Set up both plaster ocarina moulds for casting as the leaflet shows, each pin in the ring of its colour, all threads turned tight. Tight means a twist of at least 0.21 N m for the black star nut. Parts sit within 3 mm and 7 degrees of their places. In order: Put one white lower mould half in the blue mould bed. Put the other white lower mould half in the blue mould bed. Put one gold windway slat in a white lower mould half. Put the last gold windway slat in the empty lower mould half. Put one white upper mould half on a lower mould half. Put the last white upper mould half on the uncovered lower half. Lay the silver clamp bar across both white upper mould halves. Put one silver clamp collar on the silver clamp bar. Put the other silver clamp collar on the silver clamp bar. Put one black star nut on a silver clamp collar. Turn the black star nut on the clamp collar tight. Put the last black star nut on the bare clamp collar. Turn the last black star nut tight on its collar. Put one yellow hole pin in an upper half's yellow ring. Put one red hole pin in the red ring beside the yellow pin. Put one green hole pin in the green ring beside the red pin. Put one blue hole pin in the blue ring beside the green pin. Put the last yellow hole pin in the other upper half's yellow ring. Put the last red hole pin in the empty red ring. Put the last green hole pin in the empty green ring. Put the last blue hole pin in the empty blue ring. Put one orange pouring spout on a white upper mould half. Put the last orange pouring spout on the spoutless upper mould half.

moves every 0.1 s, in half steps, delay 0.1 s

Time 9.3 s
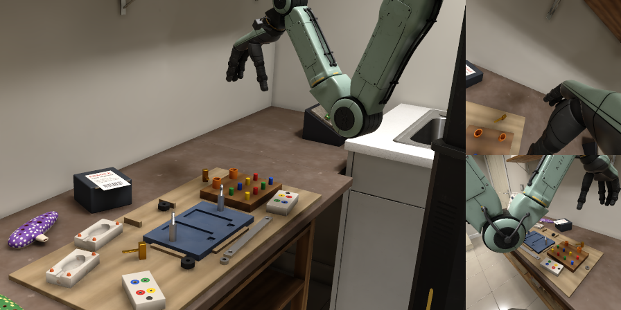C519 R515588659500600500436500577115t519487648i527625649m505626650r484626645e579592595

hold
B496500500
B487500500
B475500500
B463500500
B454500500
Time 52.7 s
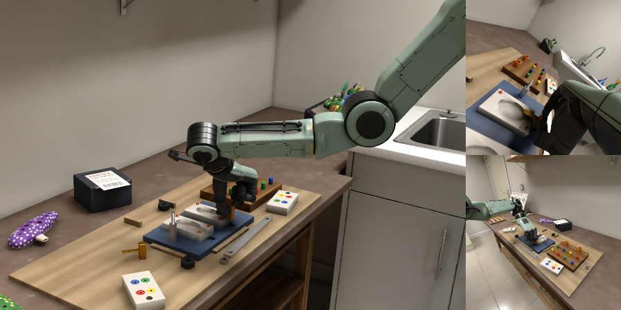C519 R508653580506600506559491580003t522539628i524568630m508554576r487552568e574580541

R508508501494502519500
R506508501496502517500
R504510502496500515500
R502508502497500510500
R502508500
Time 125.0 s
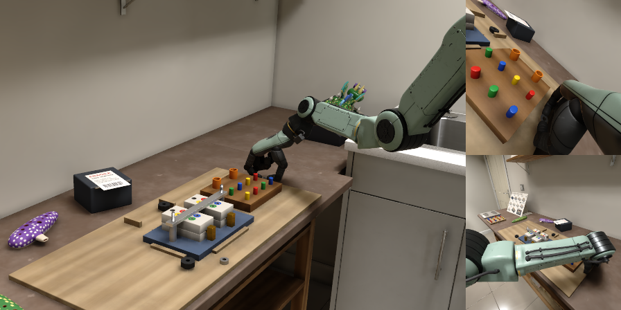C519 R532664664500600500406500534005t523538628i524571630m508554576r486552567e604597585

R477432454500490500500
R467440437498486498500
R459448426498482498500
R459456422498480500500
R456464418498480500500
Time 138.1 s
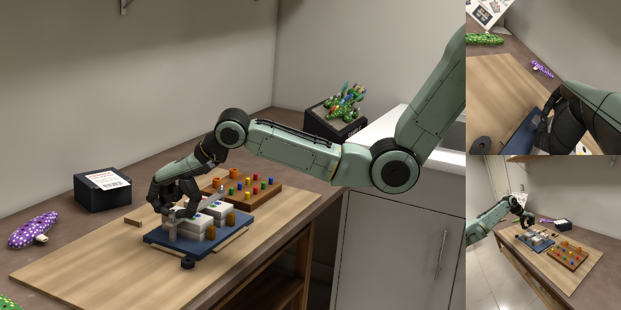C519 R473647558498600503407497536005t522538628i525570630m508554576r486552567e589604541

R502510500
R500510500
R500508500
hold
hold
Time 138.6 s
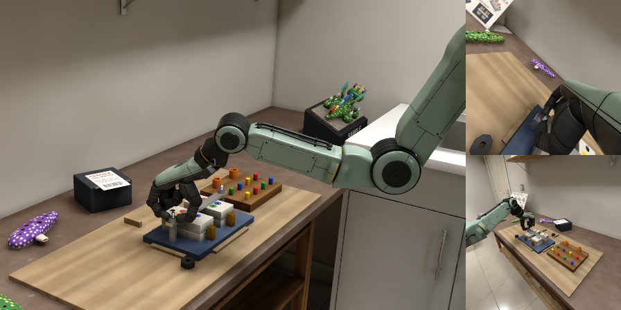C519 R474650558498600503407497536005t522538628i525570630m508554576r486552567e589604541

Rt500504499i500496498
Rt500499500i500499500
Ri500501500
Rt500499500
Rt500499500i500501500
Ri500502500
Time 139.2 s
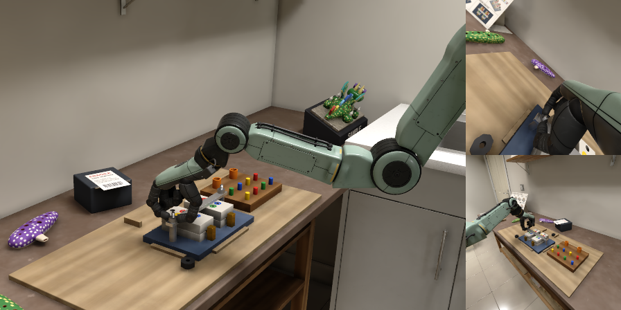C519 R474650558498600503407497536007t522536628i525571630m508554576r486552567e589604541

Rt500494501i499506500m500500501r500500501
Rt500490501i498512500m500499506r500498505
Rt500489500i498512500m500498509r500499506
Rt500495499m500498509r500499506
Rt500501499m500500507r500499506
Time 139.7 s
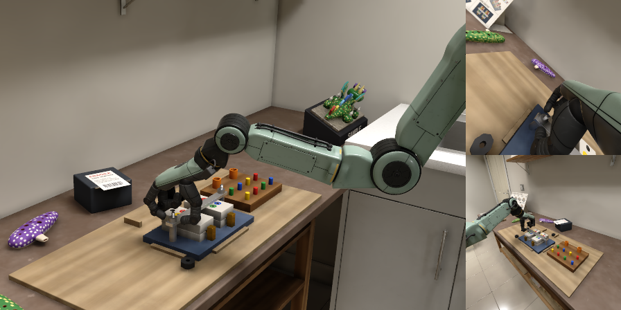C519 R474650558498600503407497536024t522525629i523584630m508552583r486551572e589604541

Rt500502500r500499505
R500486500m500500503r500498505
R500460500i500499500
R500456500m500500501
R500478500
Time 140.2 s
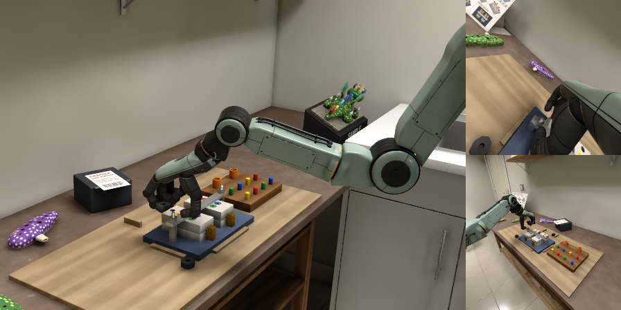C519 R473644558498600503407497536022t522527628i523585630m508552589r486548579e589604541

hold
hold
Rt500500502i500502503m500500501
Rt501494510i500510512m499501513
Rt501480519i501525519m498512537
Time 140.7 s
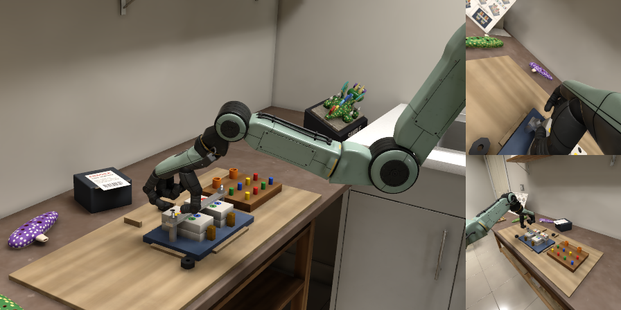C519 R474643558498600503407497536023t522527630i522586632m508552590r486548579e588604541

Rt502470518i506533515m499546555
Rt500469508i505525506m501569544
Rt497481501i507511501m502551522
Rt496491498i504506499m502529502
Rt497496499m501512499
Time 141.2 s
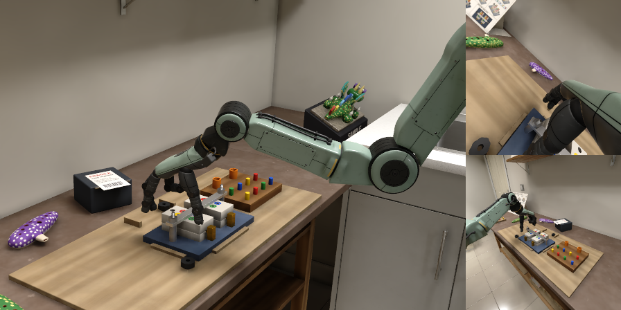C519 R474643558498600503407497536110t521490648i529623650m508616650r486548579e588604541

hold
hold
Rt500499500
hold
R502496498t500508501i500497501m500495500
R503490494500498500500t500512501i500493501m500492500
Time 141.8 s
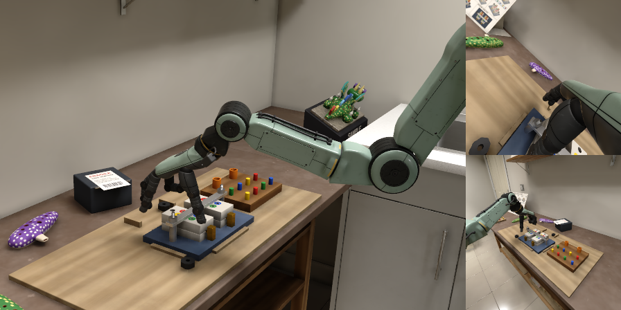C519 R474643558498600503407497536115t519487647i531626649m509625649r486548579e588604541

R506488485t500513501i500490501m500489501
R509492477500498500500i500490500m500489501
R514496466500496498500t500506500i500490499m500489500
R518500460498494498500i500490500m500489500
R517508458498494498500t500501498i500490500m500489500
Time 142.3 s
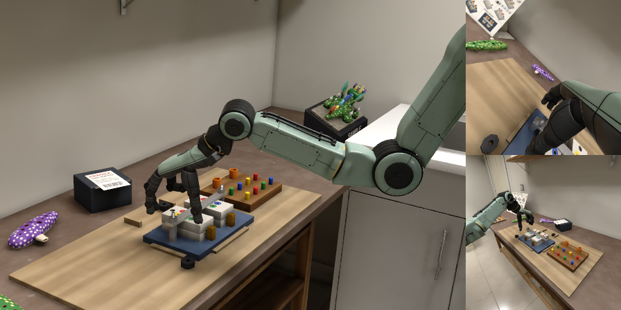C519 R476641553498600503406498534089t520503651i530611650m508610650r486548579e590604539

R517514456498494498500t500504500i500490500m500489500
R517518456498494500500t500508500i500489500m500489500
R518522460498494500500t500511500i500489500m500494500
R518528464498496498500t500511500i500495500m500495500
R514530468498496498500t500511500i500495500m500496500
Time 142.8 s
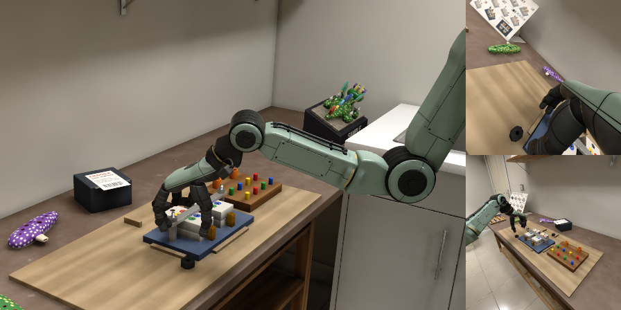C519 R481645541499600501404499528065t520510649i530595650m508594650r486548579e596607536

R509532475t500501500i500498500m500498500
R506532483498498500500t500504499i500494499m500495499r500500499
R505526491t500501500i500499500m500499500r500500501
R502518496t500505500
R500510498i500499500m500499500r500501500
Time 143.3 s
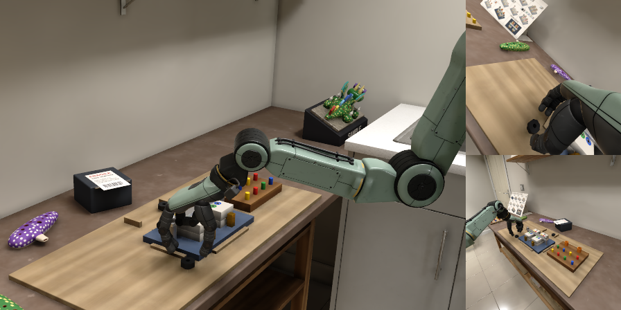C519 R483653535500600500404500526050t520519648i530588650m508589649r486548579e599608535

R500504500t500509499i500496499m500496499r500500497
Rt500501500i500501500m500501500r500500499
Rm500502500r500500501
hold
Ri500501500r500500501
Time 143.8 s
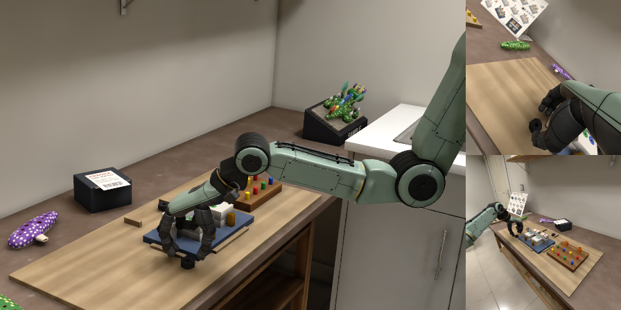C519 R483655535500600500404500526046t520524648i530589650m508589650r486548579e599608535

hold
hold
R500502500500490500500t500504500i500497500m500497500
R502504498500482500500t500505500i500495500m500495500
R502506500502478500500t500505500
R500506500500478500500t500504500i500495500m500496500
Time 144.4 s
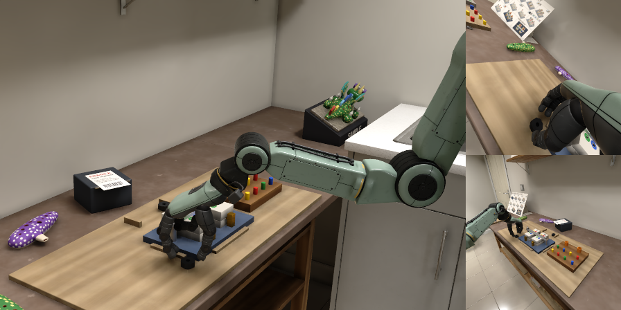C519 R484656535500600500402500517040t520527649i530586650m508586650r486548580e600608535

R500506500500478500500i500499500m500499500r500500499
R500510500500480500500t500499500r501500500
R500520500500486500500t500501500i500499500m500499500r501500500
R500526500t500507498i500496499m500496499r500500498
R502518500500498500500t500501500i501500500m499500500r499500500
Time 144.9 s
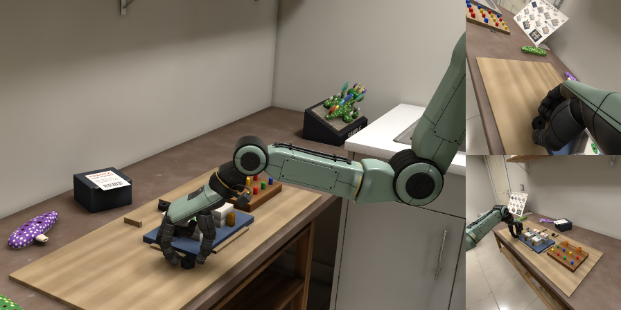C519 R484659535500600500400500500035t520529649i530583650m508584649r487548580e600608537

Rt500505499i500498500m500498500r499500499
R500500500t500497501i500501501m500501501r500500501
hold
Rt500498501i500499500m500499500
Rt500503500i500496500m500495500
Rt500505500i500495500
Ri500495500m500495500
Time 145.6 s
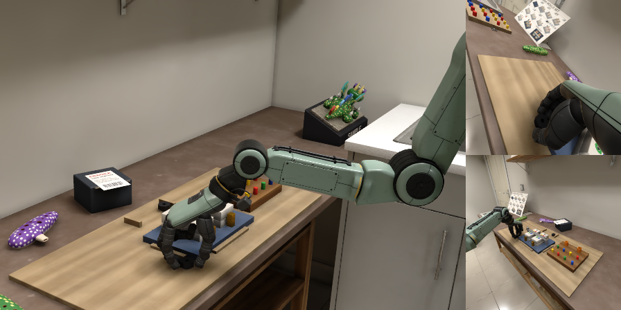C519 R484661535500600500400500500031t520531649i531581650m508581650r487548579e600608537

Rt500501500i500494500m500495500
Ri500499500m500499500
Rt500507499i499497499m500498499r500500499
Rt501514497i499496498m500496498r500500496
Rt501517495i499493497m500494497
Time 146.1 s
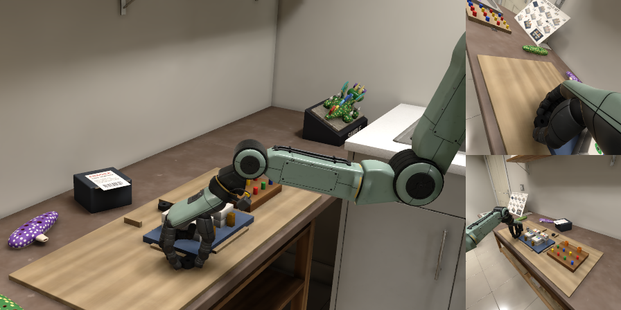C519 R484661535500600500400500500025t520532649i531577650m508577650r487548579e600608537

Ri499493498r500500496
Rt501516496i499491498m500492497r500500497
Rt501515496r500500497
Rr500501497
Rr500501497
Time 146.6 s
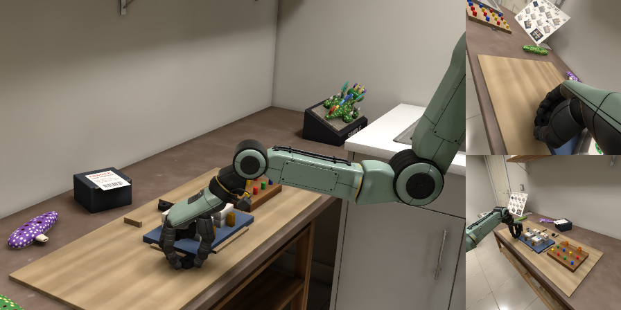C519 R484661535500600500400500500022t520535648i531576650m508576649r487549573e600608537

hold
Rr500501497
hold
hold
R500494500t502515496r500502498
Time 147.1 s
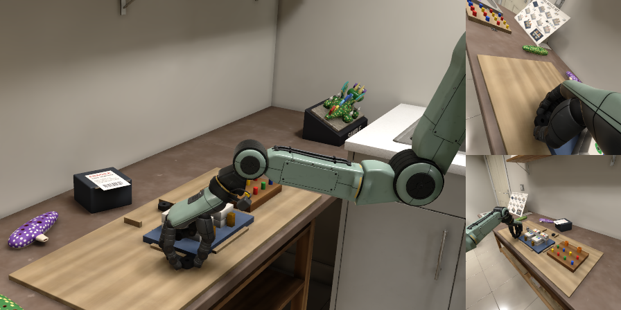C519 R484661535500600500400500500022t520535648i531576650m509576650r487550569e600608537

R498484502
R494460515500494500500
R487436530500488500500
R477424547500482500500
R473426559500476500500
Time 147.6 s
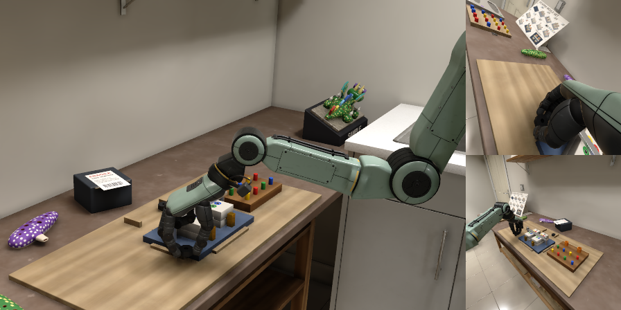C519 R482652538500600501400500495022t520535648i531576650m509576649r487552567e597607538

R469432568500472498500
R469442568500472498500
R474464557498476500500
R482488540498484500500
R492502521500492500500
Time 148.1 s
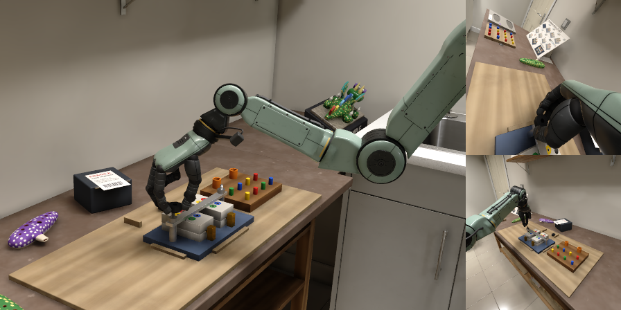C519 R475636555500600500404500471022t520535648i531576650m509576649r487552567e583600548

R499508506
hold
hold
hold
hold
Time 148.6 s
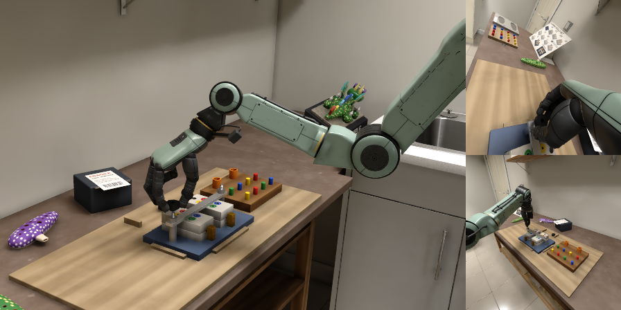C519 R474637557500600500405500468022t520535648i531576650m509576649r487552567e581599550

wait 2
R502502500498500502500
R502506502
R500508502
R500506500
R500506500
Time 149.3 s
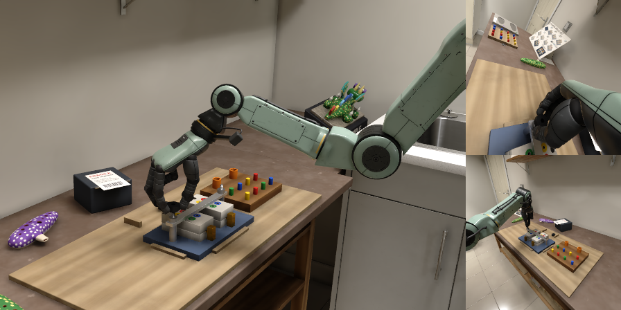C519 R474638558499600499405499468022t520535648i531576650m509576649r487552567e582600550

R500508500
R500508500
R500506500
R500506500
R500504500
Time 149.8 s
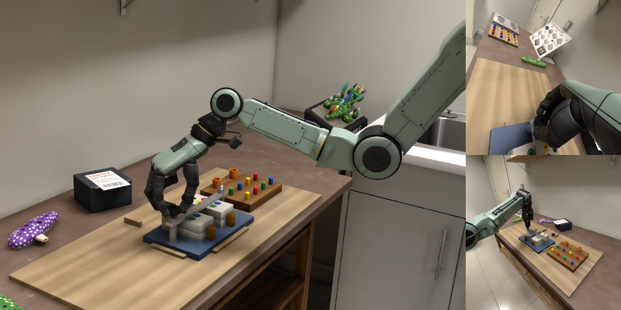C519 R474641557499600499405499468022t520535648i531576650m509576649r487552567e583600550

R500502500
hold
hold
R500502500500528498500
R500502500500556498500
R500502500502564498500
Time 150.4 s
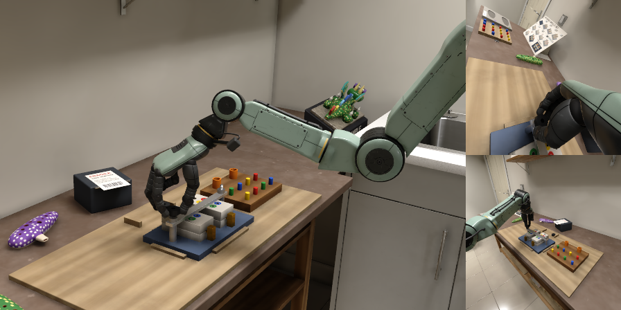C519 R474641557500600499402499482022t520535648i531576650m509576649r487552567e584601549

R500502500502566498500
R500502500502566500500
R500502500502564500500
R500502500502566500500
R500502500502566500500
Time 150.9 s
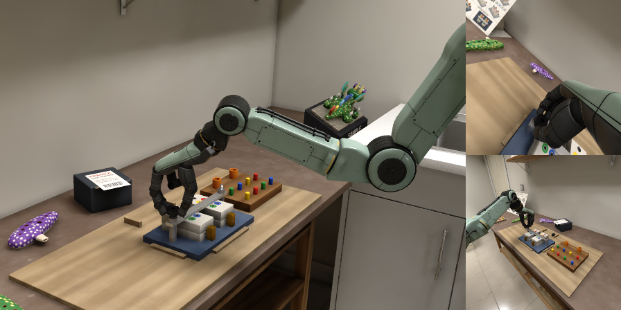C519 R474641557500600499409500542022t520535648i531576650m509576649r487552567e587603541

R500502500502566500500
R500502502500568498500m499494498
R500502502500570498500
R500502502502572498500
R500502502502574498500
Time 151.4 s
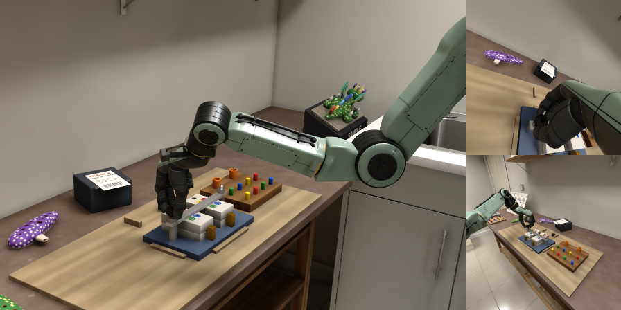C519 R474641557499600499455500589022t520535648i531576650m508575649r487552567e578598535

R500502502500574498500
R500502502500572498500
R500502502500562498500
R500502502500552498500
R500502502500546498500
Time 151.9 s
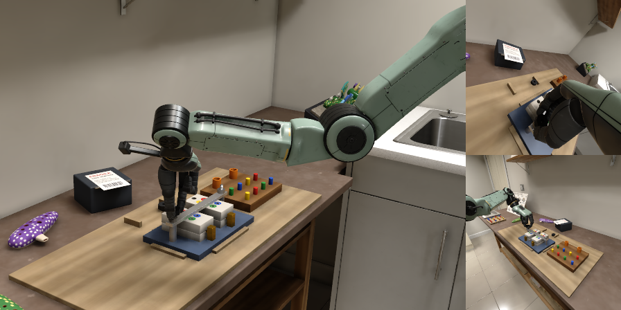C519 R474641557499600500518500598022t519535648i531575650m508575649r487552567e560584532

R500502502500546498500
R502502502498536498500
R502502502498518500500
hold
hold
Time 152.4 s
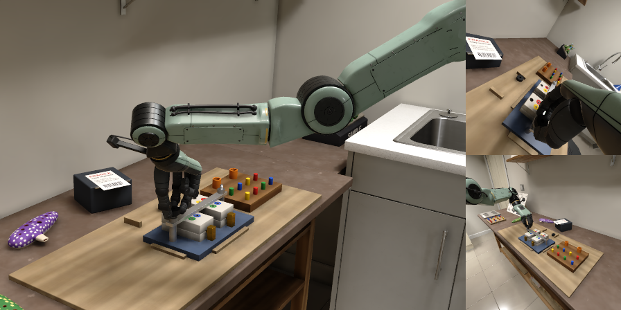C519 R474641557499600500547500588022t519534648i531575650m508575649r487552567e549571532

hold
Rt501509498i499496499m500497499
Rt500501500i500499500m500499500
Rt500499500i500501500m500501500
R500502502
Rt500500499i500501500m500502500
Ri500502500m500502500
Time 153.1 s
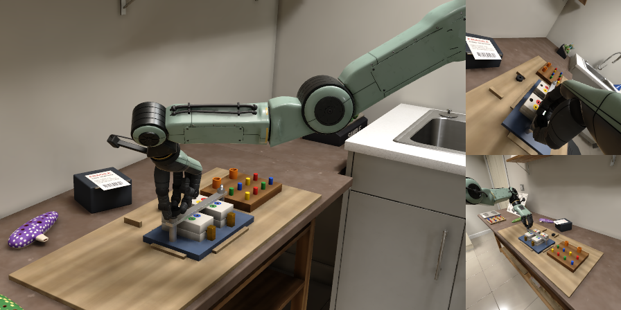C519 R474641558499600500547500588025t519532649i531576650m508576649r487552567e549570532

Rt500497500i500505500m500505500
Rt500492500i500509500m500509500r500498505
Rt500490500i500509500m500509500r500498506
Rt500495500r500499506
Ri499503500r500499507
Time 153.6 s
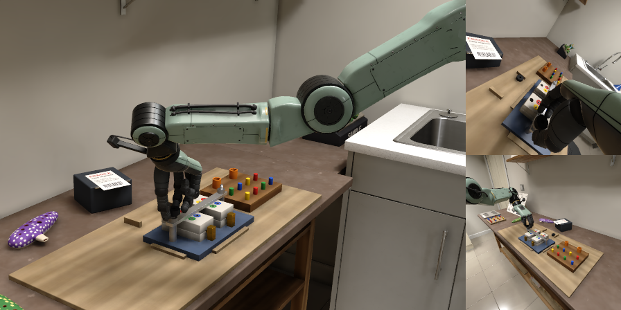C519 R474641558499600500547500588041t519525648i531585650m508585650r487550571e549570532

Rt500502500r500499506
R502498502r500498505
R503498508
R505500511
R506502513
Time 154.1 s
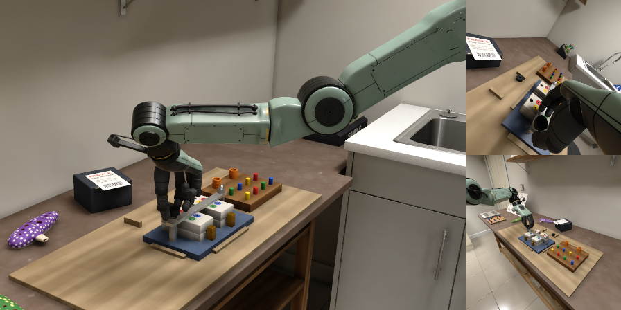C519 R474641558499600500547500588044t519525648i530588650m508587650r487548579e549571532

R498502520500494498500
R484502532500482498500
R481502544500474500500t502504500
R496502551500472500500t503507500
R517502542502472500500t501509500
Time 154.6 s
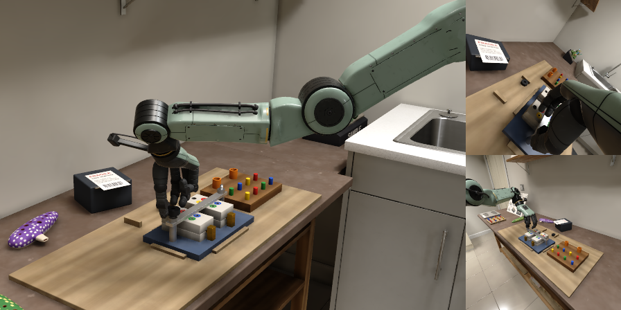C519 R472641565500600499536501593050t519518649i530588650m508587650r487548579e550573535

R533500524502470502500t498509499
R538500500500470502500t495506499
R532502476500470500500t494501500
R512502460502470500500t496498500
R487504455502470500500t497494501
